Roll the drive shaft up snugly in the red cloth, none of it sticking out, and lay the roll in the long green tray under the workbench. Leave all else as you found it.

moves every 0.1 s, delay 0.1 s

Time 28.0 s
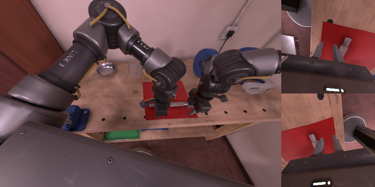C553 R565619312500600500505500400030e616522297 L521623309500600501494499600032e475526338

R498517499
R500509500 L500500500500500500495
hold
R500500500
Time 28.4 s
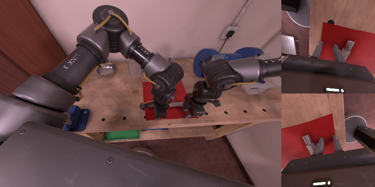C553 R564625311500600500505500400030e615526298 L521625309501600500494500600030e475528338

Re499497500
hold
hold
hold
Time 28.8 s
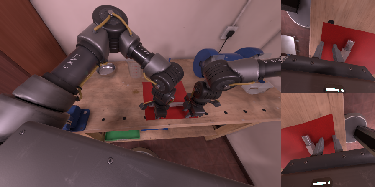C553 R564625311500600500505500400030e615525298 L521625309501600500494500600030e475528338

R500501500 L500501499
R500503500500499500500 L500504499500500501500
R500505499 L500505499
R500504499 L500504500
R500504500
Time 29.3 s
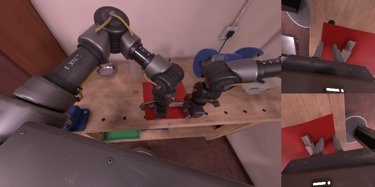C553 R564626311500600500506500400030e615526299 L521626309500600500494500600030e476528338

L500503500
R500503500499500500492 L500503501500500500492
R500503502 L500502502
R500502503500500500490 L500502504501500500490
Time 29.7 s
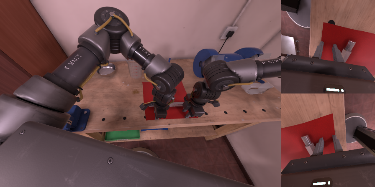C553 R564626311500600499506499400022e615526299 L522626309500600500494500600022e476528338

R500502504 L500502505
R500502505500500500492 L500502505500500501495
R500502505 L500502506
R500503504500500500497 L500502506500500500496
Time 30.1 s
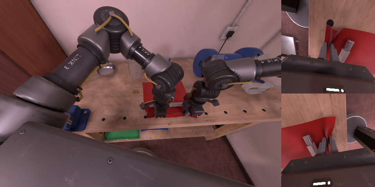C553 R564626313500600499506499400011e615526299 L522626311499600500495500600011e475528338

R500503504 L499502505
R500502504 L499503504501500500495
R500502505 L499503505
R500503504500500500495
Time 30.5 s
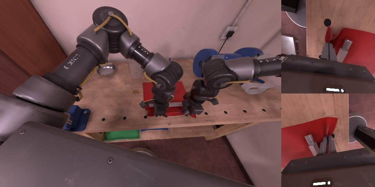C553 R564626314500600499506499400006e614526300 L522626312500600500495500600002e475528339

L499502504500499500500
hold
hold
L500502501
